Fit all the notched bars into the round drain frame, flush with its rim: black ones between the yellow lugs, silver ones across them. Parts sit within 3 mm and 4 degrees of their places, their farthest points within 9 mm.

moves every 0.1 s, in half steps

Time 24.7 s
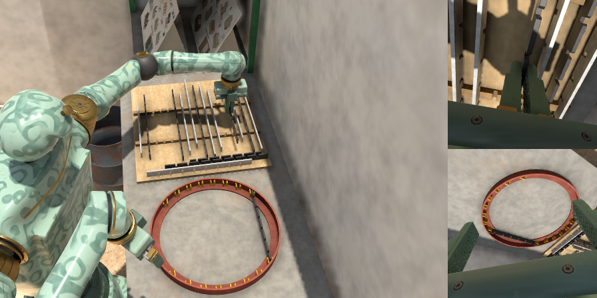C548 R463720374514596524420497560110e424687300 L517780551500600499598500518005e444726547

L500446470
L505462439
L509480412e517490492
L510492393
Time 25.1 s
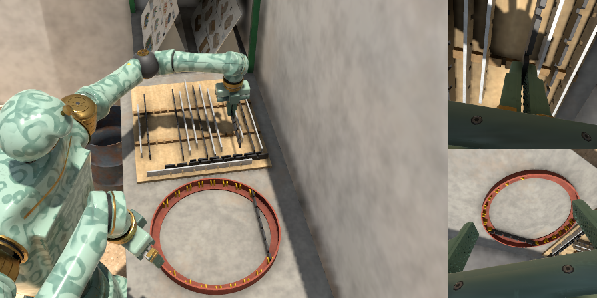C548 R463720374514596524420497560110e424687300 L519773537500600500598500518005e445724546

L510496389
L510498384
L510498384
L511498382
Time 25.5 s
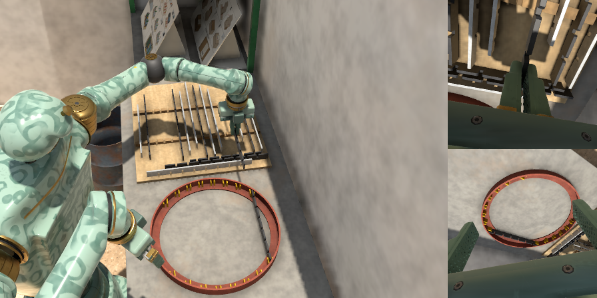C548 R463720374514596524420497560110e424687300 L521773513500600500598500518005e452724542

L510498384
L510498384
L510498384
L510498384
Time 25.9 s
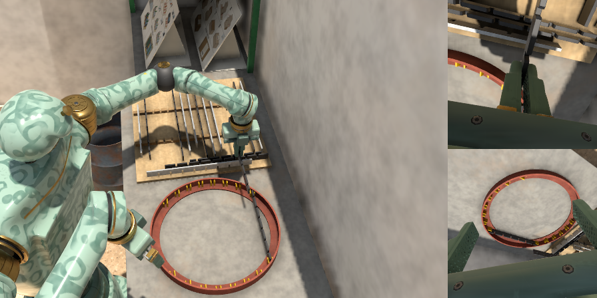C548 R463720374514596524420497560110e424687300 L524773488500600500598500518005e462725533

L510498384500502500500
L511496387
L512496385
L510496384
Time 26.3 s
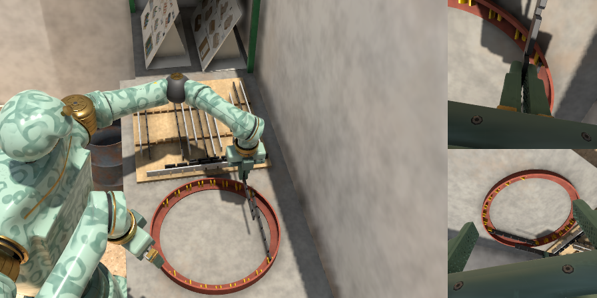C548 R463720374514596524420497560110e424687300 L526773464499600500599501517005e473725518

L510498384498502499500
L511498387
L511498391
L507506411
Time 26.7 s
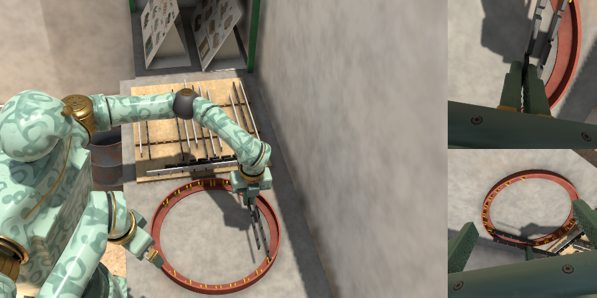C548 R463720374514596524420497560110e424687300 L529774441499600500599501516005e481724500

L505518434
L504532462
L501538483
L500538496
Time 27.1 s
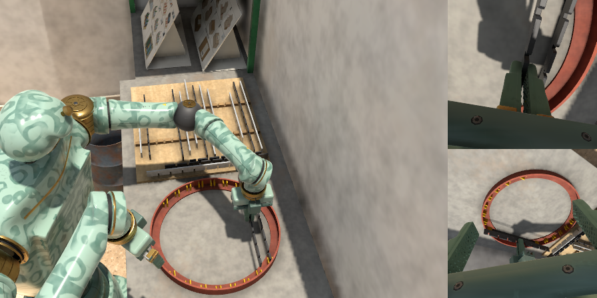C548 R463720374514596524420497560110e424687300 L529779433500600499599501516005e483728491

L498530499
L499516502
hold
hold
hold
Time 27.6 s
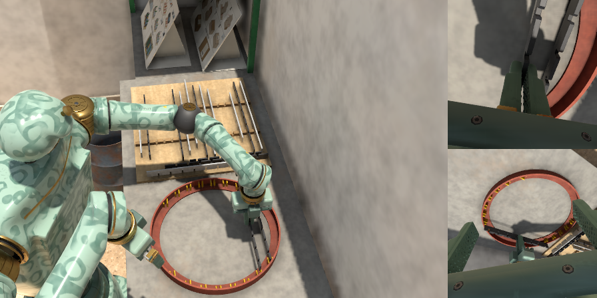C548 R463720374514596524420497560110e424687300 L529784433500600499599500516005e483730491

hold
L498500499
L496504498
L496510498
L498512499
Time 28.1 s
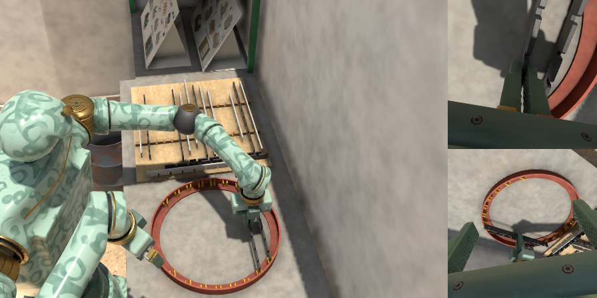C548 R463720374514596524420497560110e424687300 L529786433500600499599501516005e483731491

L500512500
L500512500
L500514500
L498516499
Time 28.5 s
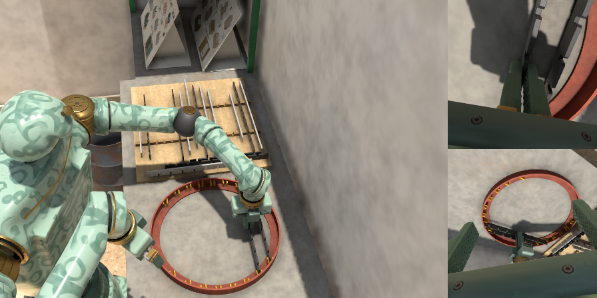C548 R463720374514596524420497560110e424687300 L529789433500600499599501516005e482733490

L498514499
L498512499
hold
L499500502
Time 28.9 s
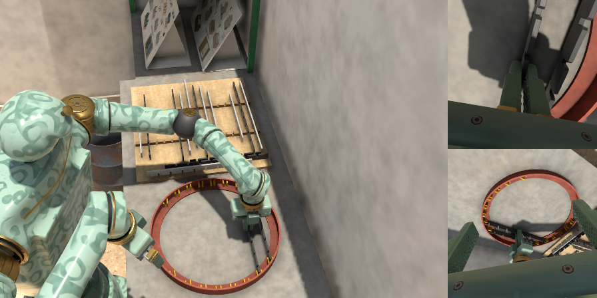C548 R463720374514596524420497560110e424687300 L529792433500600499599500516005e482735490

hold
hold
L498498499
hold
L498500499500500500515
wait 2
